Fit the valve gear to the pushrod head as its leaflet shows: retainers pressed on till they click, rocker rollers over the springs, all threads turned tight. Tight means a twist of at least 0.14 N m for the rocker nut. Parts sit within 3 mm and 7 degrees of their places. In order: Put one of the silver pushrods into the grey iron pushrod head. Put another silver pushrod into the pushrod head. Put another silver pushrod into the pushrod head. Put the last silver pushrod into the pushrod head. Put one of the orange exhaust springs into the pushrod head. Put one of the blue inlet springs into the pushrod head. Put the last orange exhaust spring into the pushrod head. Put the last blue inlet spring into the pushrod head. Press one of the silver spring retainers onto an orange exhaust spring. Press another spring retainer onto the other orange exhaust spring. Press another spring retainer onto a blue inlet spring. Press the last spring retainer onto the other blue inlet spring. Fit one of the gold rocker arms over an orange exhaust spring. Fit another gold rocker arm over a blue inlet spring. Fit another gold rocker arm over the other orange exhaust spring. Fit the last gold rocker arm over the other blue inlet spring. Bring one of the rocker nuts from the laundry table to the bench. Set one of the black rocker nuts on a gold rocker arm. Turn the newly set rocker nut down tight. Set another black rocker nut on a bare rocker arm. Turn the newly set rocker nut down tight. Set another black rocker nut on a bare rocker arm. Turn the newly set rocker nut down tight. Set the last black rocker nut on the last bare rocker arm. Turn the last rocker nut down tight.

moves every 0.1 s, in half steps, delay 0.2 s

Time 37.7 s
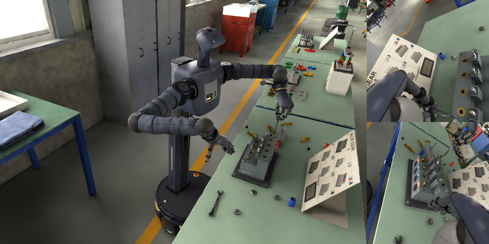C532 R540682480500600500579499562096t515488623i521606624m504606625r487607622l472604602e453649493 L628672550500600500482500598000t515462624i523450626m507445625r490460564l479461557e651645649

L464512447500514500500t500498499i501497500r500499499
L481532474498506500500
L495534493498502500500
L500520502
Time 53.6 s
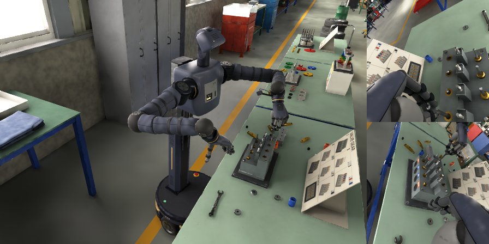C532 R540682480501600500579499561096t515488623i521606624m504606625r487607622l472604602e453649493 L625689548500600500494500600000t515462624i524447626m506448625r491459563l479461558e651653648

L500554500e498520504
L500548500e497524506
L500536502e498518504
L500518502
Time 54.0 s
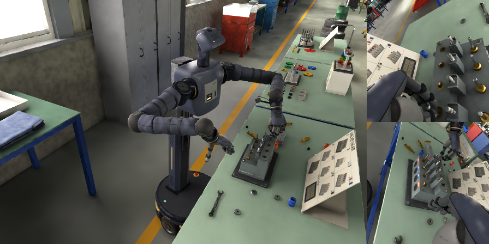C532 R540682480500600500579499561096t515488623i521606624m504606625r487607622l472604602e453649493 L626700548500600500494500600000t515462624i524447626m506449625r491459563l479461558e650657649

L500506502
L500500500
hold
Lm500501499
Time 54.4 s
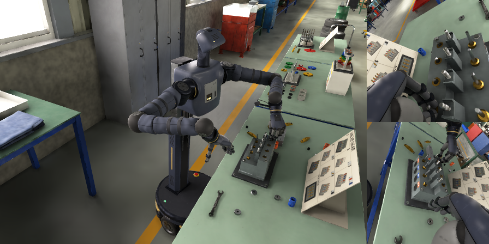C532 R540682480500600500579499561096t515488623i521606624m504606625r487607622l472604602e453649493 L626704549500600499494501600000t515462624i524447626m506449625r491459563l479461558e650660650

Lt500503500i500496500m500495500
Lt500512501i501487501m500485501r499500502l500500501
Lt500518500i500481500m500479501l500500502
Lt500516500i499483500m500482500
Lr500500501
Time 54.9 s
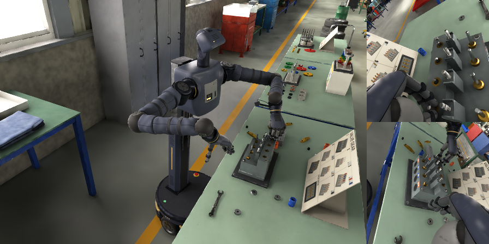C532 R540682480500600500579499561096t515488623i521606624m504606625r487607622l472604602e453649493 L626704549500600499494501600006t515465624i524443626m506444625r490459564l478461558e650660650

hold
hold
hold
hold
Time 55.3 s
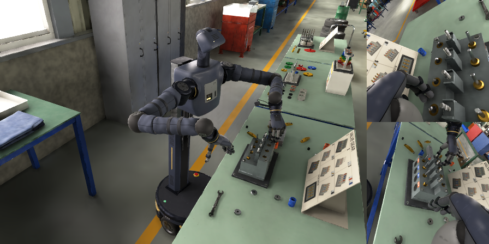C532 R540682480500600500579499561096t515488623i521606624m504606625r487607622l472604602e453649493 L626704549500600499494501600039t515480624i523426626m506426625r490459566l478461559e650660650

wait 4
L500496500
L500478500
L502460502
L519456506502498498500
L543464511500494496500
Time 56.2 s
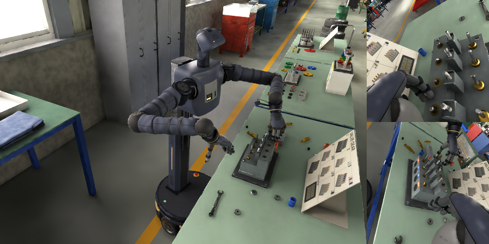C532 R540682480500600500579499561096t515488623i521606624m504606625r487607622l472604602e453649493 L626702549500600499494501600040t515481624i523426626m506426625r490459566l478461559e650659649

L572490519500488496500
L596516526501486494500
L606528527501484492500
L608528527501484492500
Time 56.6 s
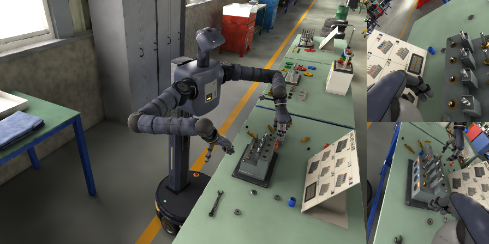C532 R540682480501600500579499561096t515488623i521606624m504606625r487607622l472604602e453649493 L635695551502600500489500599040t515481624i523426626m506426625r490459566l478461559e650655653

L608528527501484492500e497500526
L606528527503484492500
L606528527503482492500
L606528527501482492500
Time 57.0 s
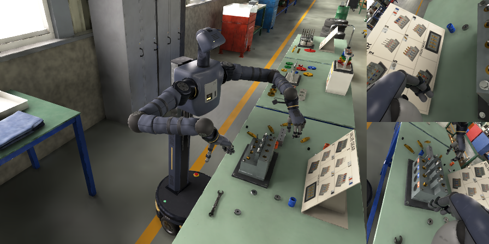C532 R540682480501600500579499561096t515488623i521606624m504606625r487607622l472604602e453649493 L659702557507600502477500597040t515481624i523426626m506426625r490459566l478461559e650657660

L608528527501484490500
L606528527503484490500
L604528527503484492500
L606526525503484492500e503502474
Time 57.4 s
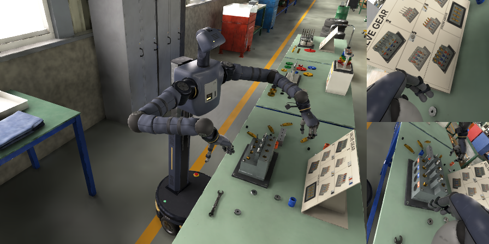C532 R540682480501600500579499561096t515488623i521606624m504606625r487607622l472604602e453649493 L683708563513599505465500594040t515481624i523426626m506426625r490459566l478461559e649658661

L606528527503484492500
L602526524503484492500
L590526521503486492500
L573526517503488492500
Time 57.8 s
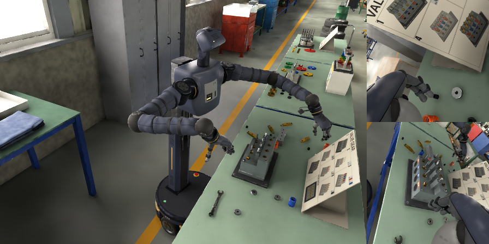C532 R540682480501600500579499561096t515488623i521606624m504606625r487607622l472604602e453649493 L707714569517598509453500588040t515481624i523426626m506426625r490459566l478461559e650660656

L545530509
L520532502500496498500
L504520500500498498500
L500506500
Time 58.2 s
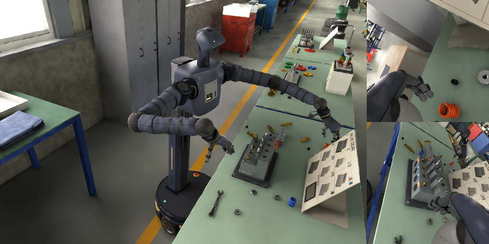C532 R540682480500600500579499561096t515488623i521606624m504606625r487607622l472604602e453649493 L723720573520597513446500584040t515481624i523426626m506426625r490459566l478461559e649663647

hold
hold
L498514498
L498528496
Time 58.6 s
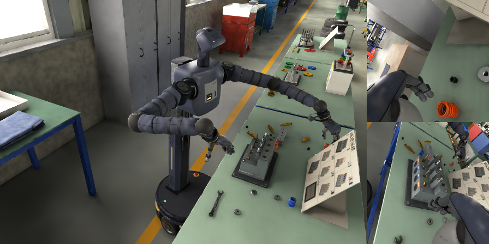C532 R540682480500600500579499561096t515488623i521606624m504606625r487607622l472604602e453649493 L724723574520597513445500584040t515481624i523426626m506426625r490459566l478461559e649664646

L498530496
L500526500
L500526500
L500524500
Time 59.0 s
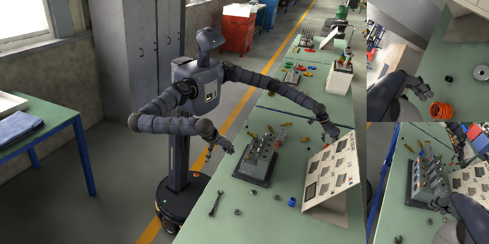C532 R540682480500600500579499561096t515488623i521606624m504606625r487607622l472604602e453649493 L724728573520597513445500584040t515481624i523426626m506426625r490459566l478461559e648666644

L500514500
hold
hold
hold
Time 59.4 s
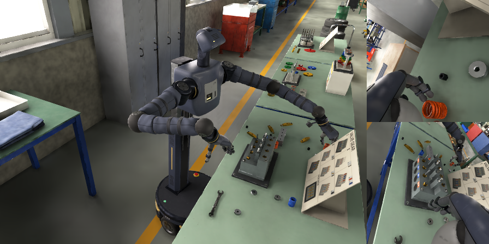C532 R540682480500600500579499561096t515488623i521606624m504606625r487607622l472604602e453649493 L724732573520597513445500584040t515481624i523426626m506426625r490459566l478461559e648668643

hold
hold
L500498502
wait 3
Lt500494500i500506500m500505500
hold
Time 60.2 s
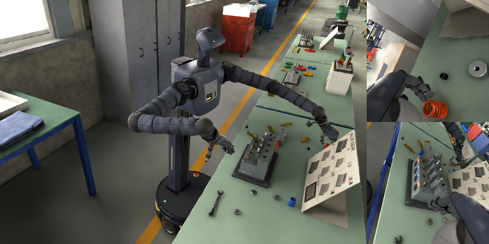C532 R540682480500600500579499561096t515488623i521606624m504606625r487607622l472604602e453649493 L724732573520597513445500584040t515481624i523426626m506426625r490459566l478461559e648668643

Lt500494500i500507500m500505500
L500500500t500495500i500507500m500505500
Lt500496500i500507500m500505500
Lt500501500i500502499m500505500
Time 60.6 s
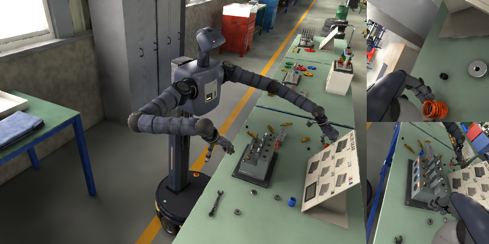C532 R540682480500600500579499561096t515488623i521606624m504606625r487607622l472604602e453649493 L724732573520597513445500584028t515475624i523432626m506431625r490459566l478461559e648668643

Lt500501500m500506500
Lt500496499i500505499m500501499
Lt501490498i500506499m500501499r500500499l501500499
Li500506499r500500497l501500497
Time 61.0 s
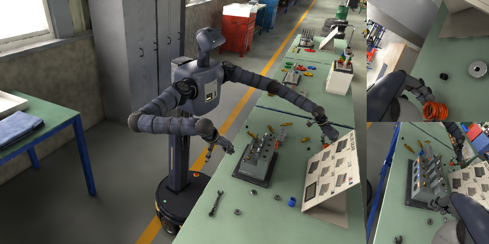C532 R540682480500600500579499561096t515488623i521606624m504606625r487607622l472604602e453649493 L724732573520597513445500584026t515476625i523435625m506436626r490459566l478461559e648668643

L498490500m500502499
L492470499500502500500r500500497
L472456497500508500500r500500497l500500498e508472537
L440454493500516500500l500500498
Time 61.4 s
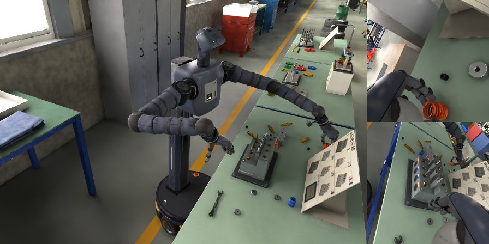C532 R540682480500600500579499561096t515488623i521606624m504606625r487607622l472604602e453649493 L723731573520597513445500584024t515475624i524436626m506435625r490460563l479461557e648668644

L413456489500522500500t501491498i499506498r500500497l500499498
L397452488500526500500t501490498i499507498m500503499l501499498
L391452487500528502500t501489498r500499497l501499498
L389452485500530502500l500499498
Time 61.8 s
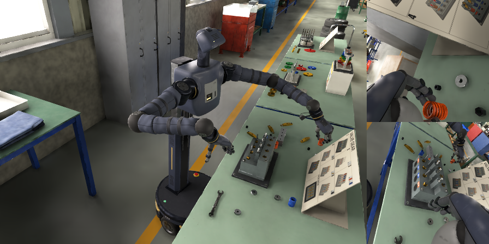C532 R540682480500600500579499561096t515488623i521606624m504606625r487607622l472604602e453649493 L709721571523597510457500590023t515474624i524436626m506435625r490460560l478460554e649663655

L389452485500530502500t502490498r500499498
L389450485500528502500i498507498r500499498l500499498
L389450487502528502500e500474516
L389450485502530502500
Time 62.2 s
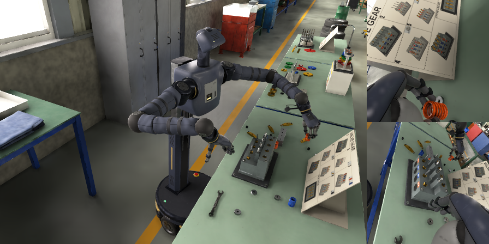C532 R540682480500600500579499561096t515488623i521606624m504606625r487607622l472604602e453649493 L684710568524597505478501598023t515474625i525436626m507435625r490459557l478459552e648659666

L391450485500530502500r499499499
L389450485500530502500
L389452485500528502500
L389450485500528502500
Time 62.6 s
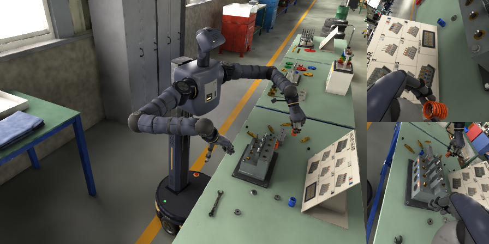C532 R540682480500600500579499561096t515488623i521606624m504606625r487607622l472604602e453649493 L660699565525597500500500600023t515474625i524436626m506435625r490458556l478458551e648655669

L389450485500530500500
L391452485502530500500
L391454485502530502500e507476455
L389460485500528502500e506478448
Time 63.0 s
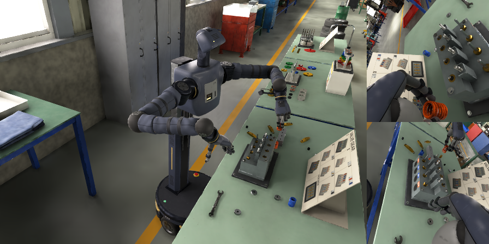C532 R540682480500600500579499562096t515488623i521606624m504606625r487607622l472604602e453649493 L635688562524597494522500598023t515474625i524436626m506435625r490458556l478458551e649652665

L401488486500526502500e504494450
L423528491500520502500e501512462
L452552494500512500500
L480554500500506500500
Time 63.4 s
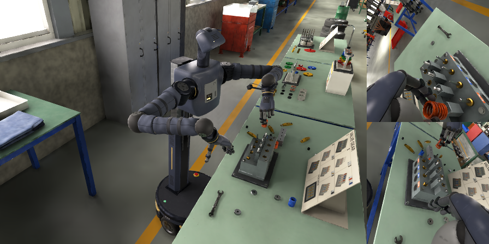C532 R540682480501600500579499561096t515488623i521606624m504606625r487607622l472604602e453649493 L613684558522597490541500591023t515474625i524436626m506435625r490458556l478458551e651648655

L494538501
L500516500
L500502500
hold
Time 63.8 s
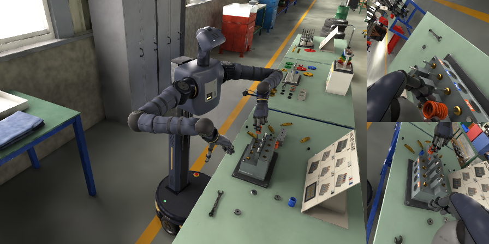C532 R540682480500600500579499562096t515488623i521606624m504606625r487607622l472604602e453648493 L608693558522597489545500589023t515474625i524436626m506435625r490458556l478458551e651654652

hold
L496514498
L495532495
L496544498
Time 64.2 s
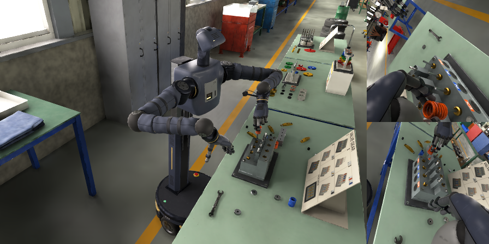C532 R540682480501600500579499561096t515488623i521606624m504606625r487607622l472604602e453648493 L608694558522597489545500589023t515474625i524436626m506435625r490458556l478458551e651654652

L500548500
L500544500
L500538500
L500528500
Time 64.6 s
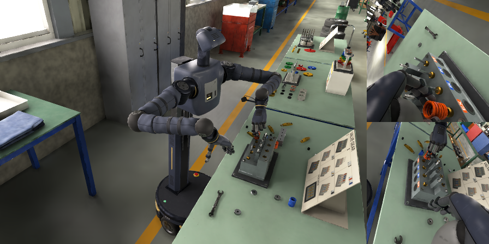C532 R540682480500600500579499561096t515488623i521606624m504606625r487607622l472604602e453648493 L607704557522597489545500589023t515474625i524436626m506435625r490458556l478458551e650659652

L500518500
L500510500
hold
hold
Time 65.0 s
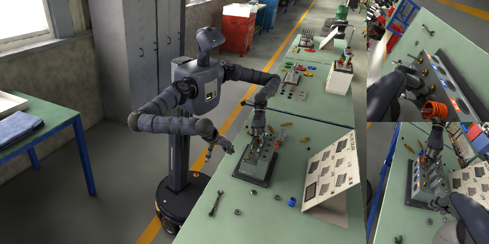C532 R540682480500600500579499561096t515488623i521606624m504606625r487607622l472604602e453648493 L607709557522597489545500589023t515474625i524436626m506435625r490458556l478458551e649663652

Lt501492499i499506499m500502500
Lt500497500i500502500m500501500
Lt500501500i500499500m500499500
Lt500502500i500498500m500498500
Lt501503500i500496500m500496500
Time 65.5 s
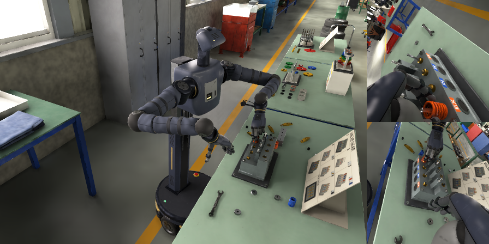C532 R540682480500600500579499561096t515488623i521606624m504606625r487607622l472604602e453648493 L607709557522597489545500589024t515475625i524436626m506435626r490458556l478458551e649663652

Lt501504500i500495500m500495500
Lt500506500i500491500m500493500r500500503l500502504
Lt500503500r500501503l500501503
Lm500496500r500502507l501502506
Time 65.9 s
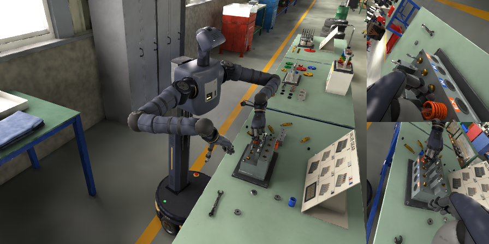C532 R540682480500600500579499561096t515488623i521606624m504606625r487607622l472604602e453648493 L607709557522597489545500589031t515478625i524432626m507431625r490458556l478458551e649663652

Li500499499m500496500r500501504l501501504
Lm500496500r500500504l500500503
Lm500496500r500500502l500500502
Lm500495500r500500502
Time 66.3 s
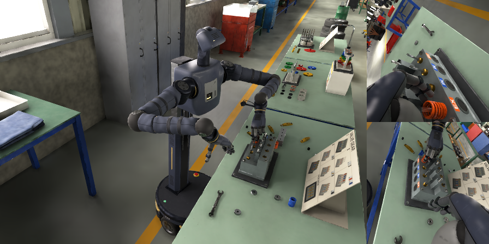C532 R540682480500600500579499561096t515488623i521606624m504606625r487607622l472604602e453648493 L607709557522597489545500589039t515481625i524425626m506428625r490459562l479461556e649663652

Lr500500502
L498496498m500495501r500500502l501500501
L498476498m500495501
L500456502m500495501r500501501
L514448518m500499500e507462523
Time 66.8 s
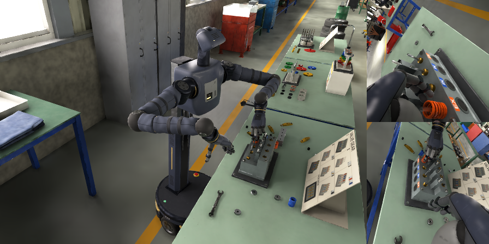C532 R540682480500600500579499562096t515488623i521606624m504606625r487607622l472604602e453648493 L607708557521597489545500589040t515481625i524426625m506425625r490459565l479461559e649663652

L530448538m500502500
L551468565m500503500
L568492587
L575506596
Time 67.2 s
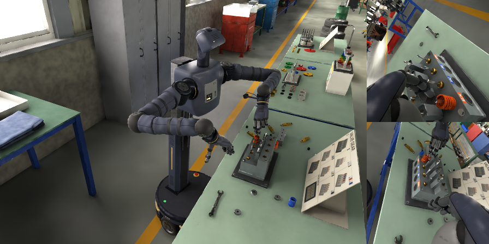C532 R540682479501600500579499561096t515488623i521606624m504606625r487607622l472604602e453649493 L612698563522597489545500589041t515481625i524426625m506424625r490460566l479461559e650656658

L573516595
L566540585
L558564571
L540580551
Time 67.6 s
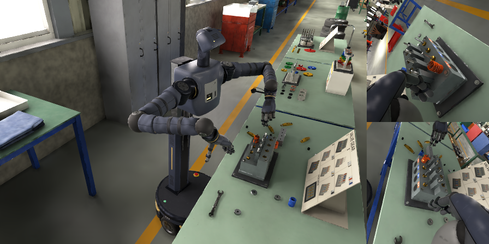C532 R540681480501600500579499561096t515488623i521606624m504606625r487607622l472604602e453649493 L628700584522597489545500589040t515481625i524426625m506425625r490460566l479461559e643653685

L522586531
L510574513
L503554504500500500500
L500528500
